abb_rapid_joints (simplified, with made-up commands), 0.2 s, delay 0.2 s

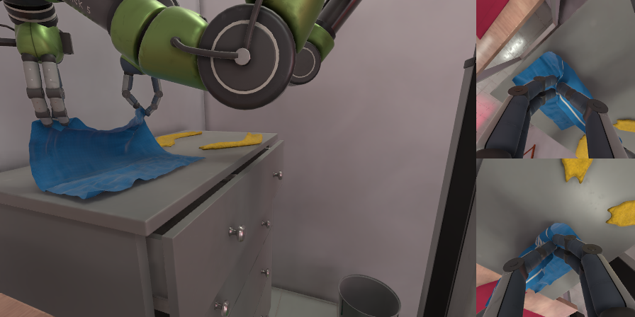R joints -29 30 87 16 -80 158, 601 98 303, -1 0 -100, -60 -80 0, 0, tips 0 -9 145, 12 4 147, -12 3 147. L joints 18 17 107 32 -97 137, 567 320 303, -1 0 -100, 80 -60 0, 0, tips 0 10 146, 12 -7 148, -12 -5 147. Torso joints 741. Base. Camera 90 542 328, 47 -85 -24, -88 -48 -2
T_ROB_R: MoveAbsJ [-28.6,29.9,86.8,16.1,-79.9,157.7], v10, fine, tool0;
T_ROB_R: g_MoveTo 0.0;
T_ROB_R: Set_thumb [0.0,-9.2,145.2];
T_ROB_R: Set_index [11.5,3.9,146.6];
T_ROB_R: Set_middle [-11.5,2.8,146.9];
T_ROB_L: MoveAbsJ [18.3,17.0,107.2,32.3,-97.5,137.0], v10, fine, tool0;
T_ROB_L: g_MoveTo 0.0;
T_ROB_L: Set_thumb [0.0,10.2,146.0];
T_ROB_L: Set_index [11.5,-6.5,147.7];
T_ROB_L: Set_middle [-11.5,-4.9,147.1];
Set_torso [741.0];
Set_base [0.0,0.0,0.0];

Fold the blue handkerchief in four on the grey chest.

T_ROB_R: MoveAbsJ [-28.5,29.9,86.4,16.2,-79.2,157.5], v10, fine, tool0;
T_ROB_R: Set_thumb [0.0,-1.8,142.3];
T_ROB_R: Set_index [11.5,-2.4,143.8];
T_ROB_R: Set_middle [-11.5,-4.1,144.0];
T_ROB_L: MoveAbsJ [18.3,17.0,106.8,32.3,-96.8,136.7], v10, fine, tool0;
T_ROB_L: Set_thumb [0.0,-0.4,141.5];
T_ROB_L: Set_index [11.5,3.7,143.5];
T_ROB_L: Set_middle [-11.5,3.2,143.7];
